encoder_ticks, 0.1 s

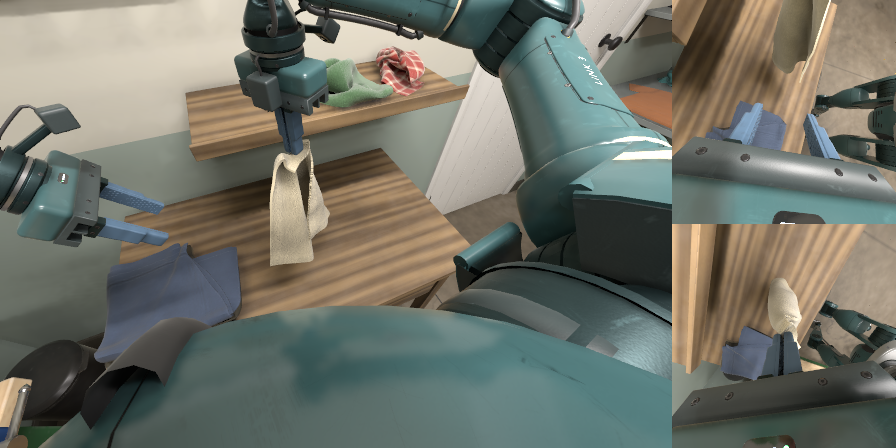R joints 103 42 -84 106 -77 103 129, 424 -163 1164, 1 -2 -100, -89 -46 0, 3. L joints 78 44 -69 107 104 -74 -33, 437 69 1106, -3 -57 -82, -100 5 0, 58. Torso joints 474. Base. Head -32 52. Camera 94 -39 1395, 53 -33 -78, -52 -85 0
3221,2521,1098,3258,1168,3215,3514,3,2930,2550,1261,3261,3228,1202,1671,58,474,0,0,2048,1689,2634

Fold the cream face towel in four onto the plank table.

3273,2505,1078,3227,1217,3215,3546,2,2931,2551,1261,3261,3229,1202,1671,58,473,0,0,2048,1688,2634
